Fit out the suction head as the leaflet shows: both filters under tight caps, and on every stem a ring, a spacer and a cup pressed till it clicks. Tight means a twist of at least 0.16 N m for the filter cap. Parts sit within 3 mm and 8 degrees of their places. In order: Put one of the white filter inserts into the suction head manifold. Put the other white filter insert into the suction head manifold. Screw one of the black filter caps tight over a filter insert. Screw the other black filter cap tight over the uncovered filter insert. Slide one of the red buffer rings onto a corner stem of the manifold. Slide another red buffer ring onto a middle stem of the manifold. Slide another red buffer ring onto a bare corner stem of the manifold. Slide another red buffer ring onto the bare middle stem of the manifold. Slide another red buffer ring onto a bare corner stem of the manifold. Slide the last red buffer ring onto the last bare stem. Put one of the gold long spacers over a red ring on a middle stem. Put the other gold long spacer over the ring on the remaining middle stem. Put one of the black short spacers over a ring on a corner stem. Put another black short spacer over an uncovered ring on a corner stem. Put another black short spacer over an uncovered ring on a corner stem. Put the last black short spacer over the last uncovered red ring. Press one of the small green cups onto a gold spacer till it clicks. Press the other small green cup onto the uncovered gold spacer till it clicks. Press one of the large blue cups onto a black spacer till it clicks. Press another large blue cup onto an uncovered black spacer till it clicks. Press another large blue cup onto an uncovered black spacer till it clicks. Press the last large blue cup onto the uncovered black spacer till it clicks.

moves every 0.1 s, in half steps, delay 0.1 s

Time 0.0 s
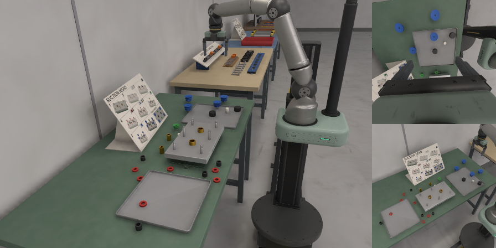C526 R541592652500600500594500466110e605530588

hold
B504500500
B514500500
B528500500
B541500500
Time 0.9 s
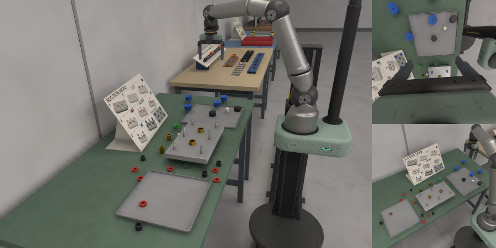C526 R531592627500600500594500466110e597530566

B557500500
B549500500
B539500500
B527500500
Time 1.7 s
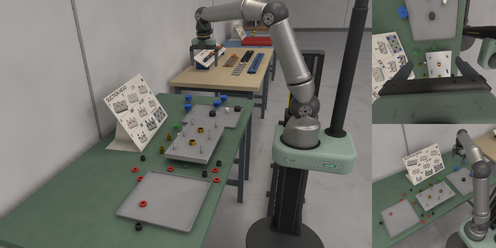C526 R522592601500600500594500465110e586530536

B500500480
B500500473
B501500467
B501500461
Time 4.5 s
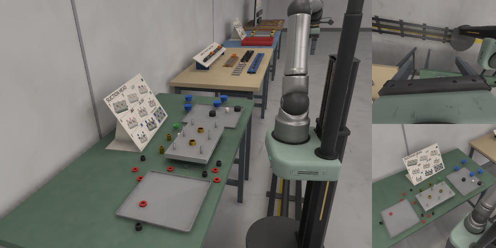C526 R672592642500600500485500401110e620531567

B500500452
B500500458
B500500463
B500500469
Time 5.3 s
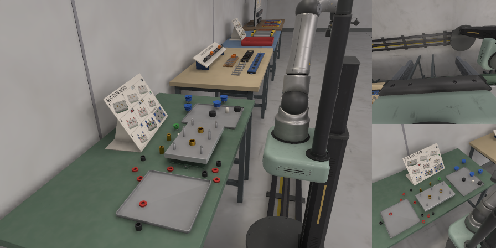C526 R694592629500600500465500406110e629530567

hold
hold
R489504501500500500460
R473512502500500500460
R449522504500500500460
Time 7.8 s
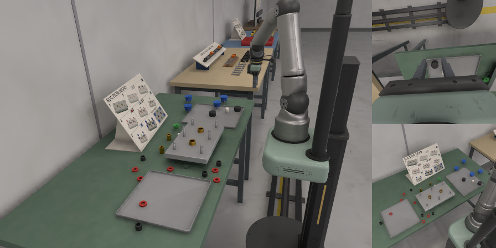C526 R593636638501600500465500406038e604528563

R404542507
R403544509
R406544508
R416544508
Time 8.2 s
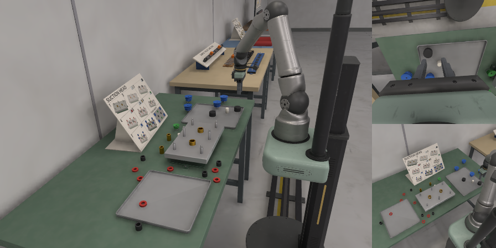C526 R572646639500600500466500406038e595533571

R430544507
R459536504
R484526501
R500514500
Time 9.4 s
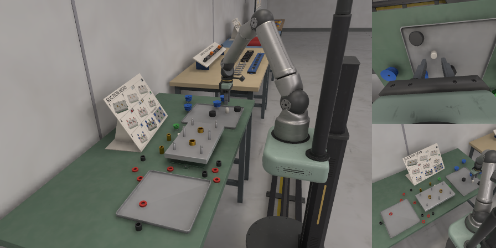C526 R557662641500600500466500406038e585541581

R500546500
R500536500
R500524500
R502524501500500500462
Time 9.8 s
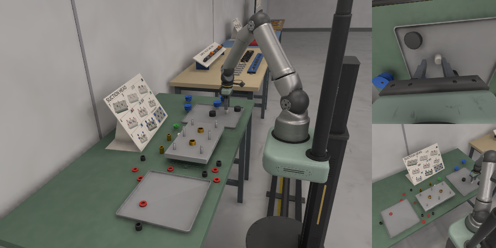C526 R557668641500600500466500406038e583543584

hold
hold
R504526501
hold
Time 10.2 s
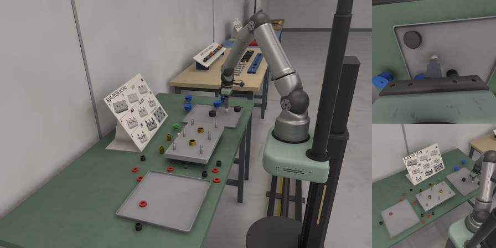C526 R556668641499600500466500406000e583544584

hold
R506516499
R506504499
R506480499
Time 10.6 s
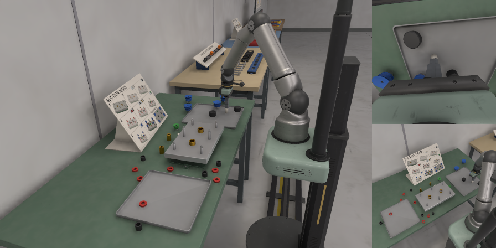C526 R557668641499600500466500406000e583543584

R503454500
R498438499
R499440502
R499458502
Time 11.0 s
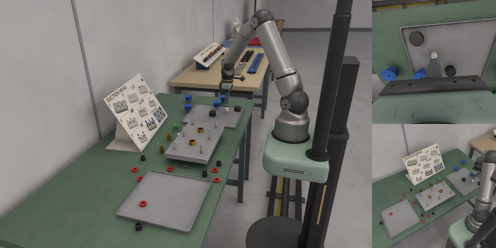C526 R557656641500600500466500406000e587539578

R500478500
R500490500
R500494500
R500496500
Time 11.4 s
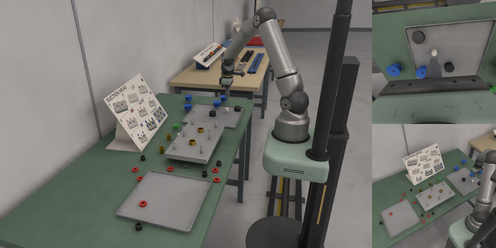C526 R557653641500600500466500406000e587538577

hold
hold
hold
R500508500498500499538
R502516501
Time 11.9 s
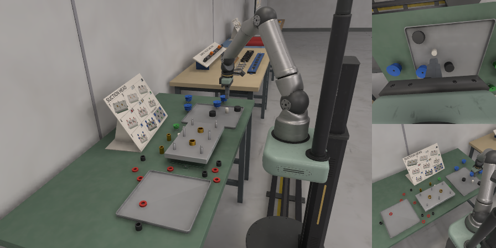C526 R557652641500600500466500406000e587538577

R502528501
R501536498
R500530497
R500518500
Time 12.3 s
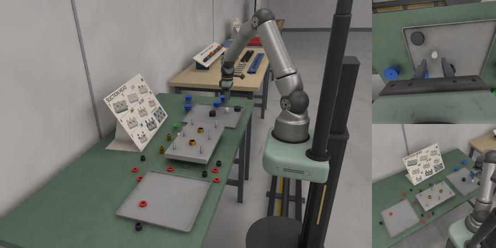C526 R557659641500600499466500406038e585540580

R500508500
R499506502
hold
R500502500
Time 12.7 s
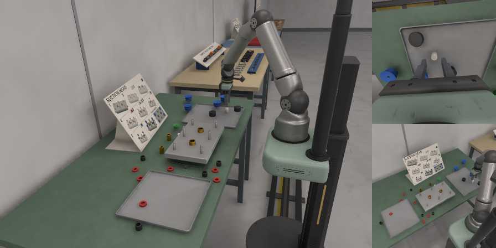C526 R557661641500600500466500406038e585541581

hold
hold
R500512500
R497526500
R497536500
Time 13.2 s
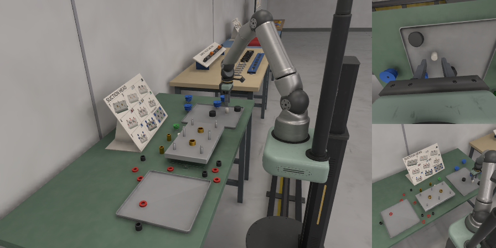C526 R557662641500600500466500406038e585541581

R497538500
R498532499
R500520500
hold
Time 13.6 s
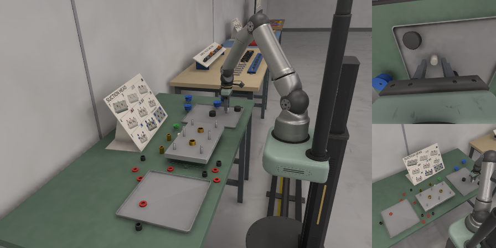C526 R556670641500600500466500406038e582545585

hold
R500500500502500501462
hold
hold
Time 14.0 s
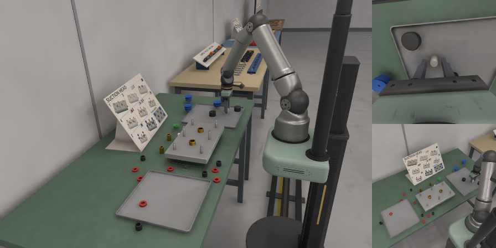C526 R557671641500600500466500406036e582545585

hold
hold
hold
R498488499
R496476492
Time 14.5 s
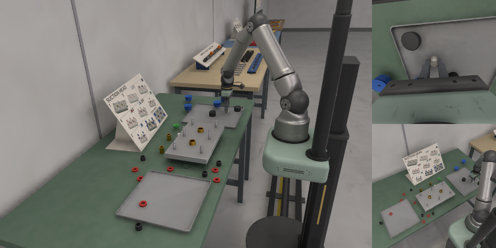C526 R557670641500600500466500406018e582545585

R485470471
R471468445
R460468427
R456472419
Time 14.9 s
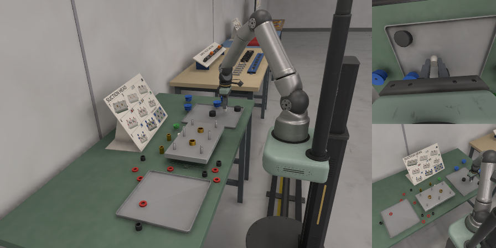C526 R552664632500600501466500406018e583540579

R454474415
R454474412
R454474412
R454476412
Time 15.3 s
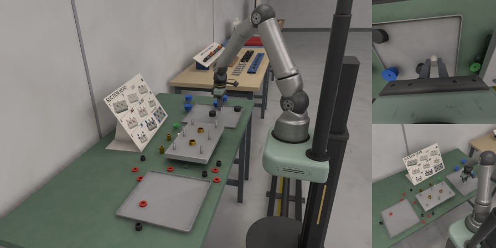C526 R542658613500600501466501406018e582534566

R454476412
R453476414
R453476414
R454476412
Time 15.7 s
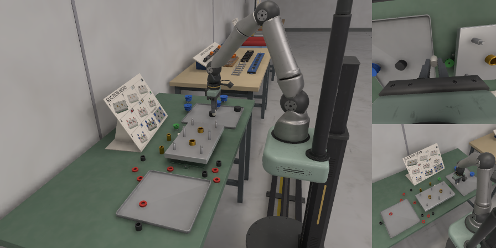C526 R531652591500600501466500406018e584530553

R454476412
R453476414
R451476412
R453478414
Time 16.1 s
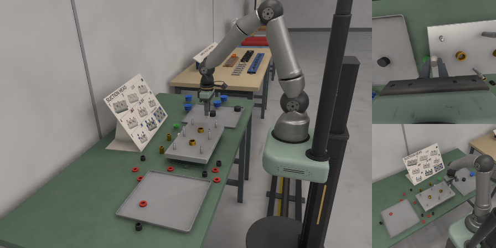C526 R522647574500600501466500406018e584529547

R458486420
R464494432
R479506459
R494516485
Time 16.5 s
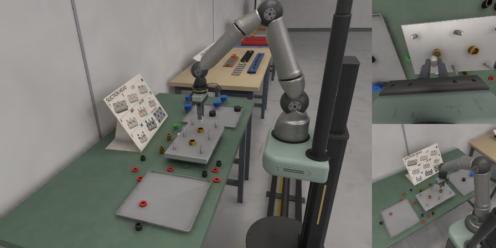C526 R513644558500600500466501406018e582529542

R500514500
R499508502
R500504500
hold
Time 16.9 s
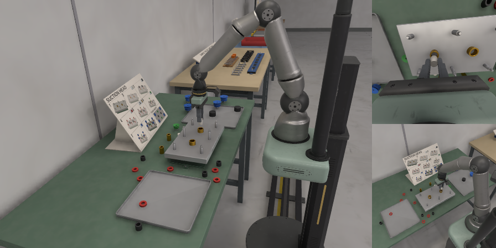C526 R513647557500600500466500406018e580529542

hold
hold
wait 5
R500510500
R500518500
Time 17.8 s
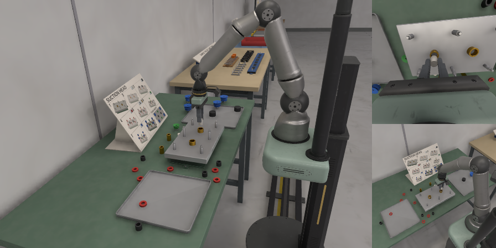C526 R513647557500600500466500406018e580529542

R500524500
R498524499
R498526499
R500524500
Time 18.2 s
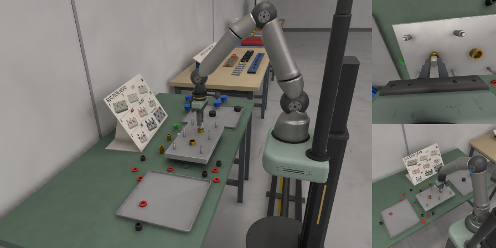C526 R513652557500600500466500406018e577531543

R500520500
R500514500
R500508500
hold
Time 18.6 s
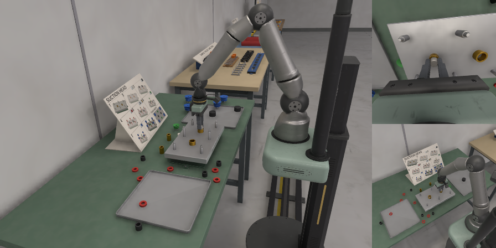C526 R513657557500600500466500406018e574532544

hold
hold
R500500500500500500514
hold
hold
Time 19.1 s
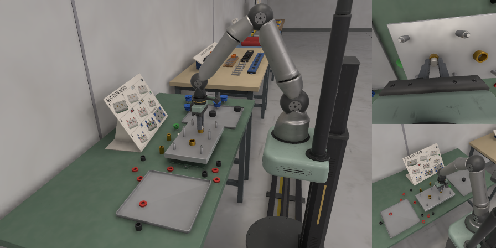C526 R513657557500600500466500406032e574532544

hold
R500494500
R499482502
R481480508500500500506
R451488521
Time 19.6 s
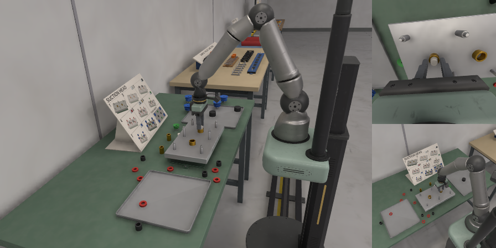C526 R513655557500600500466500406032e575532544

R427498533
R415508538
R414518537
R422526533
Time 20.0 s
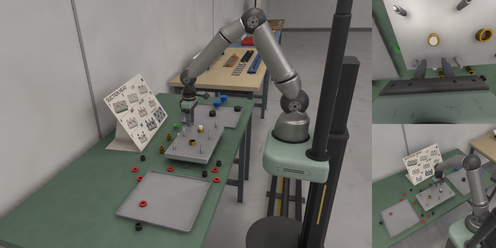C526 R496654564500600500466500406038e562539549

R446526524
R474522511
R494516501
R501512498
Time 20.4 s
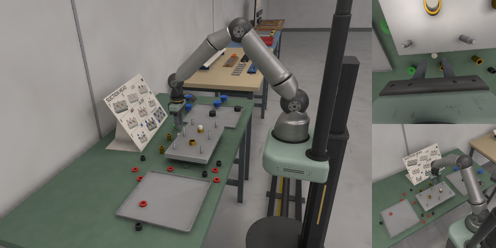C526 R486660568500600500466500406038e555545551

R500506500
hold
hold
R500508500
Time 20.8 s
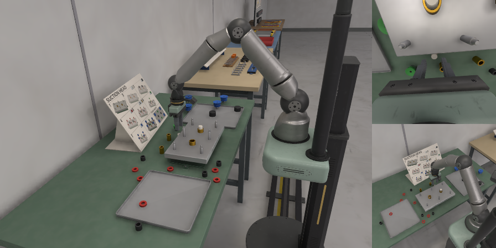C526 R486661568500600500466500406038e555545551

R500518500
R501528498
R501536498
R500536500
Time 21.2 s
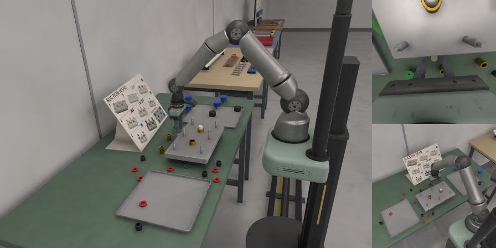C526 R487665568500600500466500406038e553547552

R500528500
R501518498
R500510500
hold
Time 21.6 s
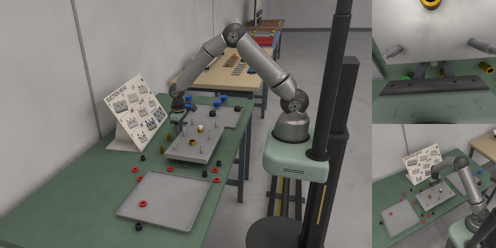C526 R487671568500600500466500406038e550549552

R499502502
R500500500500500500462
hold
hold
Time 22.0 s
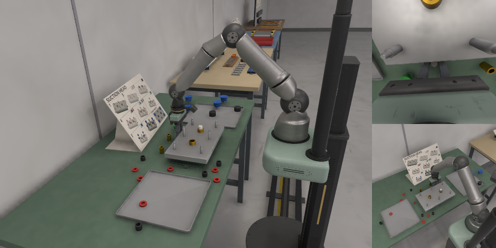C526 R487671568500600500466500406019e550550552

hold
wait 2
R500488500
R500470500
R500442500
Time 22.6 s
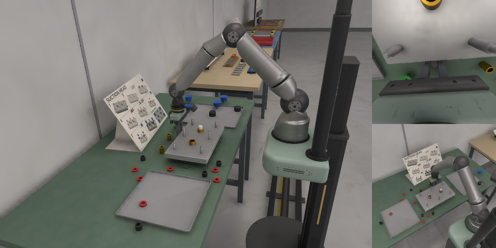C526 R487669568500600500466500406018e550549552

R500418500
R501402496
R504398488
R512406464
